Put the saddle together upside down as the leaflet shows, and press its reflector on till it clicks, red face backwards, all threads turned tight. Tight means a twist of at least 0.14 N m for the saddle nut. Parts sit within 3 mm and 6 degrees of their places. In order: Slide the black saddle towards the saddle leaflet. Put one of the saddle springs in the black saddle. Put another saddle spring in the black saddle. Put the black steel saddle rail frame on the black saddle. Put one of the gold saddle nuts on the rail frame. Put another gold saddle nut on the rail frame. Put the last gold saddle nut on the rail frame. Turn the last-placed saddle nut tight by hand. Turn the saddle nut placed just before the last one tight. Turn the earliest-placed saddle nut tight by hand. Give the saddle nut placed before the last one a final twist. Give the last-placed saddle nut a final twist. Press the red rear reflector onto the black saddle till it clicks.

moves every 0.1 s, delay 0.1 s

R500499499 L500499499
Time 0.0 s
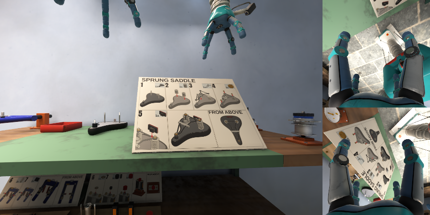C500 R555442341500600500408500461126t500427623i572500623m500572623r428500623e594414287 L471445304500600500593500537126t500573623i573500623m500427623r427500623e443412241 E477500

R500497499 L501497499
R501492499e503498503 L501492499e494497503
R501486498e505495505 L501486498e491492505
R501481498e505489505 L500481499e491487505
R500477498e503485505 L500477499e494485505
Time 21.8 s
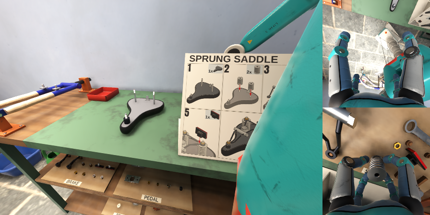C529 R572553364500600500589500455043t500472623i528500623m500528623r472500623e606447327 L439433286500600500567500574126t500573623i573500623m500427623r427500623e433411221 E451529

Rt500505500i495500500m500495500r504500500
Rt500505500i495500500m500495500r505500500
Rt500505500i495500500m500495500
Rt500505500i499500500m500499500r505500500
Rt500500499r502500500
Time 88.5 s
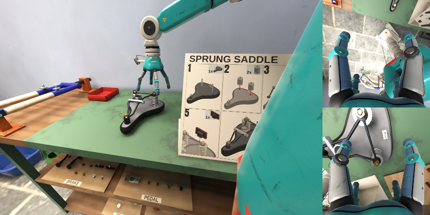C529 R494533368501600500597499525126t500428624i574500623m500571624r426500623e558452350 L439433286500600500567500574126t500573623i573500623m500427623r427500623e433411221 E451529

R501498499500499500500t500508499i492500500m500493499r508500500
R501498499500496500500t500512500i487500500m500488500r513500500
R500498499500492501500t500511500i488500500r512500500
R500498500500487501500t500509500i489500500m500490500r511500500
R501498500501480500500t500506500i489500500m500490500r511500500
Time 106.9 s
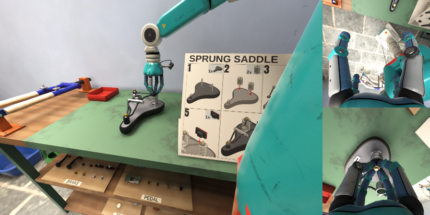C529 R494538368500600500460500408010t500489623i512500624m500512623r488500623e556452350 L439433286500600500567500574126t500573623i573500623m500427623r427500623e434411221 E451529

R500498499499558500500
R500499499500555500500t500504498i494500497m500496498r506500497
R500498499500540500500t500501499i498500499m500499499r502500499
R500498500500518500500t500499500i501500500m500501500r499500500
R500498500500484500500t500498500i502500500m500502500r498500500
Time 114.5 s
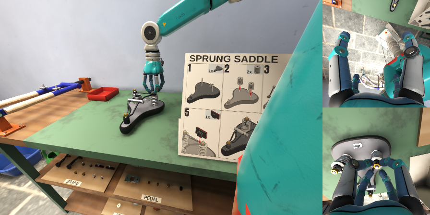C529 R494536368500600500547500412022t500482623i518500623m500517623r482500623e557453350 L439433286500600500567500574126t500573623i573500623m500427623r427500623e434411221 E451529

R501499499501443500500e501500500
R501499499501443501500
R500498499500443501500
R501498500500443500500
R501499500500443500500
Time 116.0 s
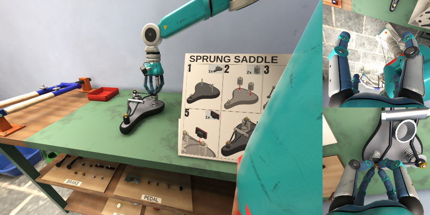C529 R494537368500600500448500586015t500485622i514500622m500514622r486500622e559457350 L439433286500600500567500574126t500573623i573500623m500427623r427500623e433411221 E451529

R501499499t500502499r503500499
Rt500498501i503500502m500503502r497500502
R501499499500500500500t500501501i504500502m500500502
Rt500502502m500499502
Rt500504501m500496501
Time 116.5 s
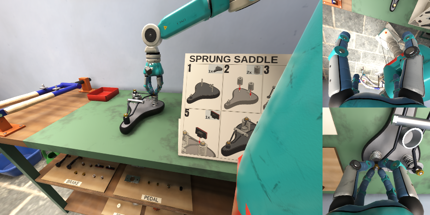C529 R494538368500600500440500580014t500486623i515500623m500514623r485500623e559457350 L439433286500600500567500574126t500573623i573500623m500427623r427500623e433411221 E451529

Rt500505500m500495500
Rt500502499i498500499m500497498r503500499
Rt500505497i493500497m500492495r508500497
R500499500500504500500
R500499499500524500500t500506497i494500498m500492496r506500497
R501499499499546500500i496500499r505500498
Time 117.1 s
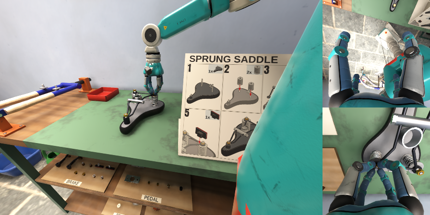C529 R494538368500600500442500581010t500488623i512500622m500511623r488500622e559457350 L439433286500600500567500574126t500573623i573500623m500427623r427500623e433411220 E451529

R501499499499556500500
R501499499500558500500
R501499499500558499500e496497500
R501499499499558500500
R501499499500559500500
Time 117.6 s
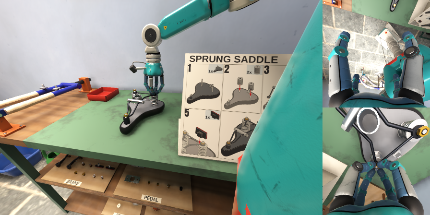C529 R494538368500600500536500593010t500489623i512500622m500512623r488500622e558457350 L439433286500600500567500574126t500573623i573500623m500427623r427500623e433411221 E451529

R501499499500559500500e497497500
R501499500500558500500
R501499500500558500500i495500498r503500499
R501499499500558499500
R501499499499558499500e497495499
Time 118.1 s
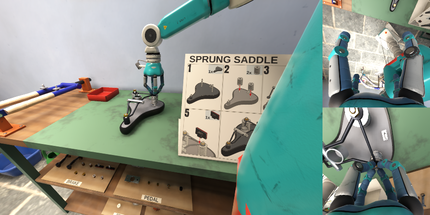C529 R494538368500600500600500510010t500489623i512500622m500512623r488500622e558455350 L439434286500600500567500574126t500573623i573500623m500427623r427500623e433411221 E451529

R501499499499558500500
R501499499500558500500
R501499499500558500500
R501499499500559499500
R501499499500559499500e497495499
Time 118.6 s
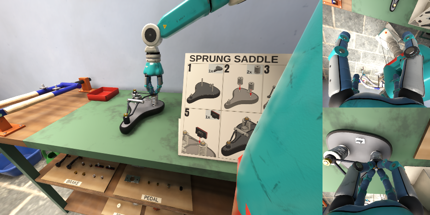C529 R494538368500600500554500416010t500489623i512500622m500512623r488500623e557453350 L439433286500600500567500574126t500573623i573500623m500427623r427500623e434411221 E451529

R501499499500558500500
R501499499500558500500
R501499499499558500500
R500499499499558500500
R500499499500555500500t500504498i497500498m500495498r504500498e496494499
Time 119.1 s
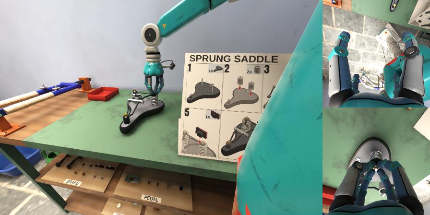C529 R494538368500600500450500414010t500488623i511500622m500511623r487500623e556452350 L439433286500600500567500574126t500573623i573500623m500427623r427500623e434411221 E451529

R500499499500540500500t500502499i499500499m500498499r501500499
R500499500500522500500t500499500i502500500m500501500r499500500
R500498500500509500500t500498500i504500501m500502500r498500500
R501497500t500497500i505500501m500504500r497500500
R501496500t500496500i505500501m500505500r495500500
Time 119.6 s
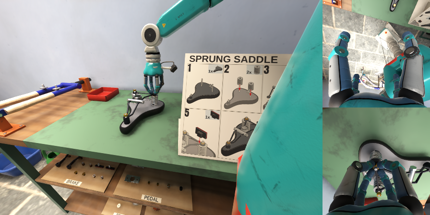C529 R494538368500600500409500459013t500486624i512500622m500513623r486500623e555450349 L439433286500600500567500574126t500573623i573500623m500427623r427500623e434411221 E451529

R500495500t500493500i506500501m500507500r494500500
R500495500t500495499
R500496500i504500500
Ri502500500
hold
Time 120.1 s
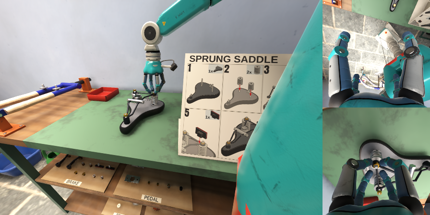C529 R494536368500600500409500459027t500480623i519500623m500520623r480500623e555449349 L439433286500600500567500574126t500573623i573500623m500427623r427500623e434411221 E451529

hold
R501495499500498500500
R501492499500493500500
R499491499500479500500
R498492500500465500500
R495493501500453500500
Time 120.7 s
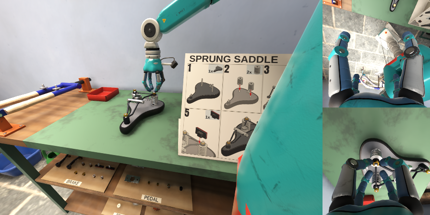C529 R494534368500600500416500446028t500480623i520500623m500520623r480500623e556449349 L439433286500600500567500574126t500573623i573500623m500427623r427500623e433411221 E451529

R493494502501447500500
R491496502501444501500
R491497502500443500500e491504501
R491498502500443500500e491502500
R490498502500443501500
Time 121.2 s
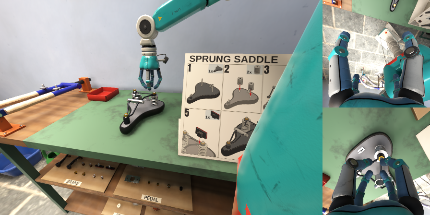C529 R490532369500600500498500400028t500480623i520500623m500520623r480500623e553451350 L439433286500600500567500574126t500573623i573500623m500427623r427500623e433411221 E451529

R491498502501443501500
R491499502501443500500
R491499502500443500500
R491499502500443500500
R491499502500443501500
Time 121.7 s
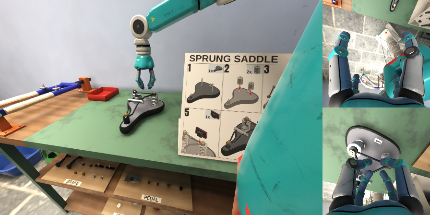C529 R484531371500600500587499451028t500480623i520500623m500520623r480500623e549454350 L439433286500600500567500574126t500573623i573500623m500427623r427500623e434411221 E451529

R491499502500444501500e491504500
R491498502501444501500e491504500
R491498502501443501500e491505500
R491499502500443500500e492506499
R490499502500443500500e489506499
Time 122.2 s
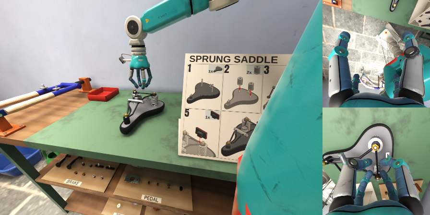C529 R479532372500600500585500553028t500480623i520500623m500520623r480500623e545457350 L439433286500600500567500574126t500573623i573500623m500427623r427500623e433411221 E451529

R491499502501443500500
R491499501501443501500
R491499502500443501500
R492501502500443500500
R492502502500445500500
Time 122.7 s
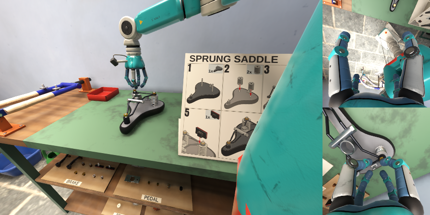C529 R473532374500600500493500600028t500480623i520500623m500520623r480500623e539461350 L439433286500600500567500574126t500573623i573500623m500427623r427500623e434411221 E451529

R493503501500449500500
R497503500500460500500
R499503499500472501500
R500501500501483501500
R500500500501492500500
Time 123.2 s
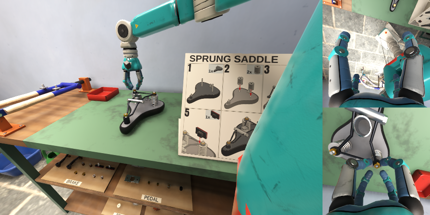C529 R470534374500600500422500563028t500480623i520500623m500520623r480500623e536465349 L439433286500600500567500574126t500573623i573500623m500427623r427500623e434411221 E451529

R501499499500497500500
R501499499
hold
hold
R500502500t500504500i497500500m500496500r503500500
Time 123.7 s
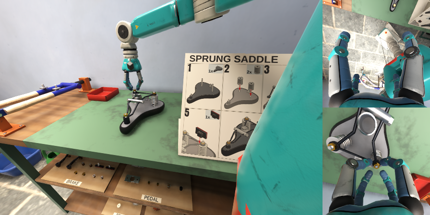C529 R470534375500600500417500556028t500480623i520500623m500520623r480500623e536465349 L439433286500600500567500574126t500573623i573500623m500427623r427500623e434411221 E451529

R500505501i496500500r504500500
R501505500t500502499i497500499m500496498r503500499
R501503500t500503499i494500498m500493498r506500498
R501501499t500504500i496500500m500496500r504500500
Rt500503501
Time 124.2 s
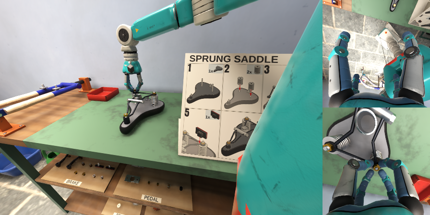C529 R470537375500600500417500556017t500484622i515500622m500514622r485500622e535466349 L439433286500600500567500574126t500573623i573500623m500427623r427500623e434411221 E451529

Rt500503501i498500501m500502501r502500501
Rt500504501i497500501r504500501
Rt500505500i496500500
Rt500505500i495500500r505500500
Rt500503498i496500498m500496499r504500498
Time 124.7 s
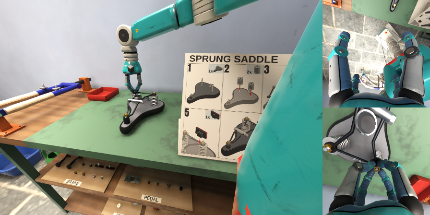C529 R470537375500600500417500556014t500489624i512500624m500516623r488500624e536466349 L439433286500600500567500574126t500573623i573500623m500427623r427500623e434411221 E451529

R500499500500504500500t500505497i493500496m500492497r508500495
R500499500500524500500m500493497e497496500
R500498500500546500500m500495498r507500496
R500498500500556500500m500496498
R500498500500558500500
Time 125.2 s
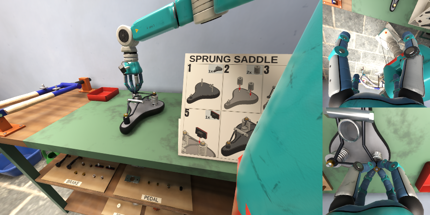C529 R470537375500600500452500587011t500489623i512500623m500513622r489500623e535465349 L439433286500600500567500574126t500573623i573500623m500427623r427500623e434411221 E451529

R500498500500558500500
R501498500500558500500
R501498500500559500500
R501498500500559499500e497493498
R501498500500558499500
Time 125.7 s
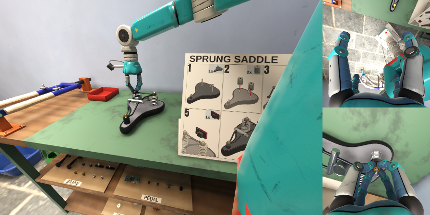C529 R470537375500600500556500583011t500489623i512500623m500513622r489500623e535464349 L439433286500600500567500574126t500573623i573500623m500427623r427500623e434411221 E451529

R501498500500558500500
R501498500500558500500
R502498499500558500500
R501498499500558500500
R501498499500559500500
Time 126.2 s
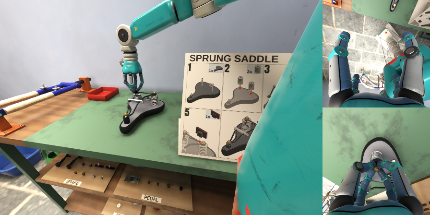C529 R470537375500600500599500488011t500489623i512500623m500513622r489500623e534462348 L439433286500600500567500574126t500573623i573500623m500427623r427500623e434411221 E451529

R501498499500559500500i493499496r507499496
R501498498499558500500i493499496r507499496
R501498498499558500500i493499497m500497499r507499497e496494499
R500497498500558500500i493499497r507499497
R500497498500558499500i493498497r507498497
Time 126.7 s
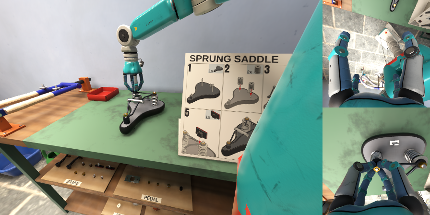C529 R470537375500600500534500406011t500489623i512500623m500513623r488500623e533460348 L439433286500600500567500574126t500573623i573500623m500427623r427500623e434411220 E451529

R500498498499558500500i493498496r507498496
R501498499500558500500t500505497i493498496r507498496
R500497499500558500500i493498496r507498496
R500497499500558500500i493498497r507498497
R500497499500555500500t500503498i495499498m500497499r505499498
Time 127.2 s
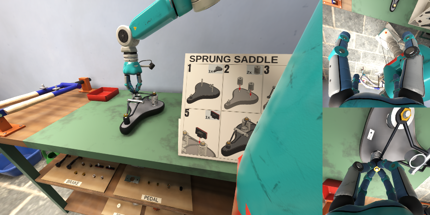C529 R470537375500600500432500427011t500490623i512500623m500514623r489500623e531458347 L439433286500600500567500574126t500573623i573500623m500427623r427500623e433411220 E451529

R500497499500540500500t500501499i498500499m500499499r502500499e495494498
R500497499500518500500t500499500i500500499m500501500r499500500
R500497499500484500500t500498501i502500500m500502500r498500500
R500496499500455500500t500497500i503500500m500504500r497500500
R501496500500443500500t500496500i504500500m500505500r495500500
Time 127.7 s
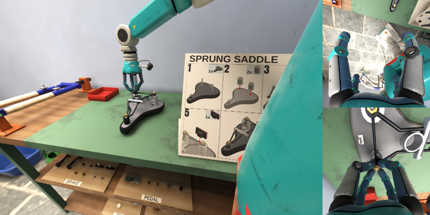C529 R470537375500600500415500447014t500487624i514500623m500515623r487500623e530456347 L439433286500600500567500574126t500573623i573500623m500427623r427500623e434411221 E451529

R502497500500441500500t500495499m500503500
R502498499500441501500t500496500m500501500
R501497499500441501500
R501498500501441500500i501500500
R501498500501441500500
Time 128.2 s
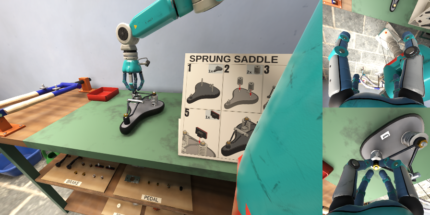C529 R470536375500600500510500401023t500482623i517500623m500518623r482500623e533458348 L439433286500600500567500574126t500573623i573500623m500427623r427500623e434411221 E451529

R501499499500441500500
R501499499500440500500e500501500
R500498499500440501500
R500498499500441501500
R501499500501441500500
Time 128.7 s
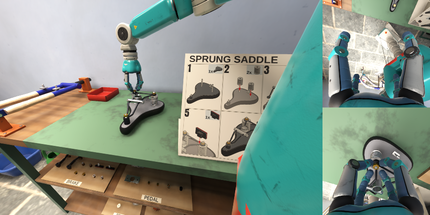C529 R470536375500600500594500466023t500482623i518500623m500518623r482500623e533460348 L439433286500600500567500574126t500573623i573500623m500427623r427500623e433411221 E451529

R501499500501441500500
R501499499500441501500
R501498499500441501500
R501498499500440500500
R501499500500440500500
